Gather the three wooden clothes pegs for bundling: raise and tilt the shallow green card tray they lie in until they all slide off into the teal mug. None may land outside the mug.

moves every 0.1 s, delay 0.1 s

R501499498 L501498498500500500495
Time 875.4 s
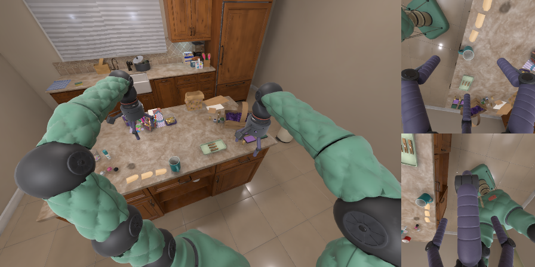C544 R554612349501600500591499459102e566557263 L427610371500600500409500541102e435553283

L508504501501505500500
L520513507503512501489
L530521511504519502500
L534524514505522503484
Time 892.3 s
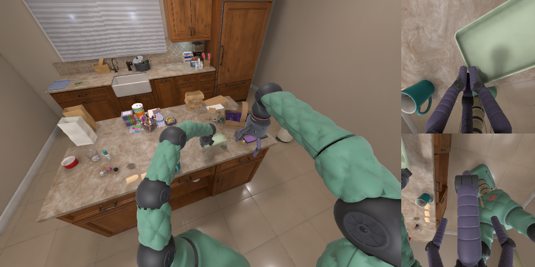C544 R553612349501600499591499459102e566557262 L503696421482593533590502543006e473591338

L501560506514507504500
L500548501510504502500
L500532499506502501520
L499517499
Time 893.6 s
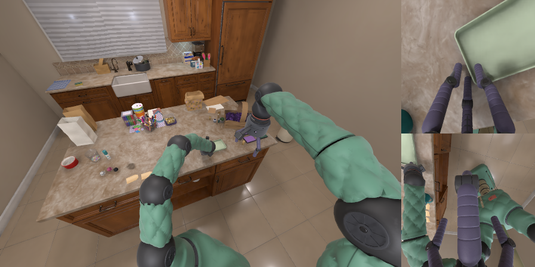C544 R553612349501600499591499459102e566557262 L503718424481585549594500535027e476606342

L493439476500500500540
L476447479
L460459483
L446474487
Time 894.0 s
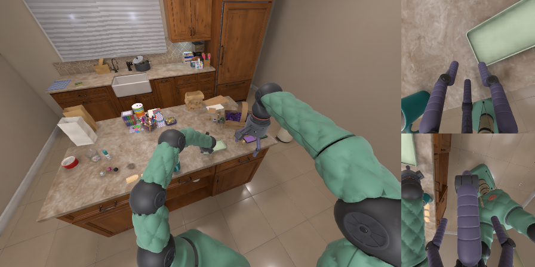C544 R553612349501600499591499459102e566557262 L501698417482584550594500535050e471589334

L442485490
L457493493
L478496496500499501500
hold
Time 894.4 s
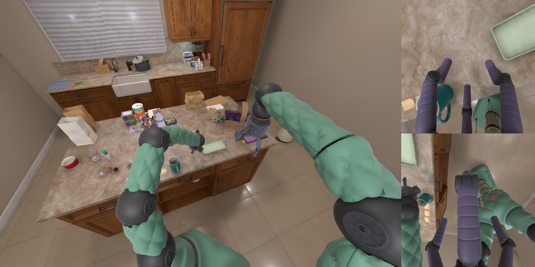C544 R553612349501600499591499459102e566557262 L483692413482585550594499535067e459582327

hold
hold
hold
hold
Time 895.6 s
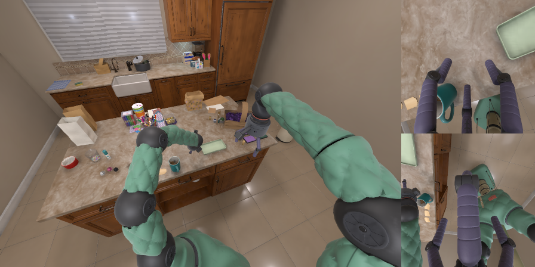C544 R553612349501600499591499459102e566557262 L482692413481585550593500536067e459582327

hold
hold
hold
hold
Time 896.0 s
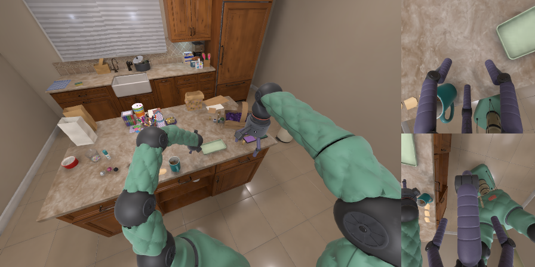C544 R553612349501600499591499459102e566557262 L482692413481585550593500536067e459582327

done
